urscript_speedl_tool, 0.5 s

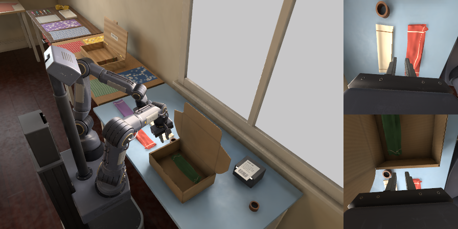R -7 947 953, 16 98 10, -82 19 -54, 23. L -112 951 1105, 16 98 11, -82 19 -55, 22. Base. Camera 1070, 2 63 78, 100 -3 0

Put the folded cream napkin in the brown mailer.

speedl(in_tool([-0.147, -0.011, 0.052, 0.39, 0.01, 0.01]), a=5) # right
rq_move(202) # right
speedl(in_tool([-0.151, -0.014, 0.055, 0.38, 0.00, 0.01]), a=5) # left
rq_move(203) # left
set_base([0.000, 0.000, 0.000])
